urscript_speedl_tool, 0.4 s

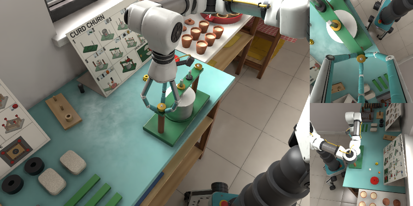R 21 587 484, 0 100 0, -20 0 -98, 31, tips 0 -22 199, 19 10 199, -19 11 200. Base. Camera 1556, 0 76 65, 100 0 0

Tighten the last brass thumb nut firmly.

speedl(in_tool([0.000, 0.000, 0.000, 0.00, 0.00, 0.00]), a=5)
rq_move(200)
set_thumb([0.000, -0.003, 0.000])
set_index([0.006, 0.004, 0.000])
set_middle([-0.005, 0.005, 0.000])
set_base([0.000, 0.000, 0.000])
